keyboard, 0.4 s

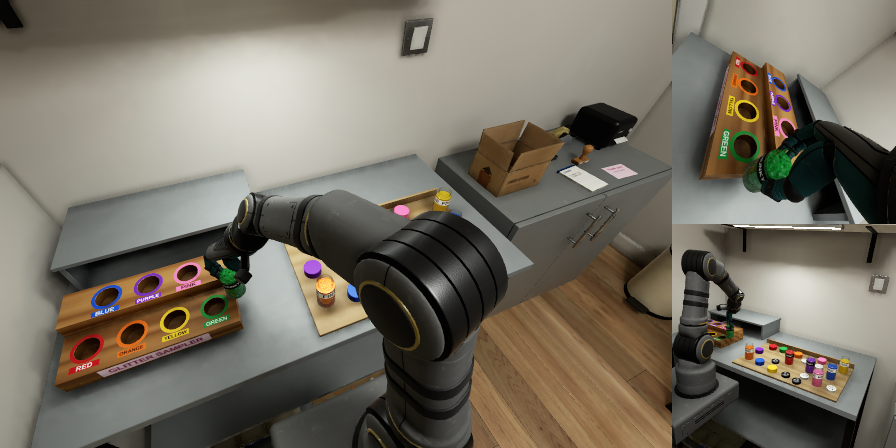R -217 520 368, 1 100 0, -96 1 30, 36, tips 13 15 105, 18 63 105, 4 63 106. Base. Camera 1485, 0 71 70, 100 0 0

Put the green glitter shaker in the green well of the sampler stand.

> a22 f11 s12 q4 x15
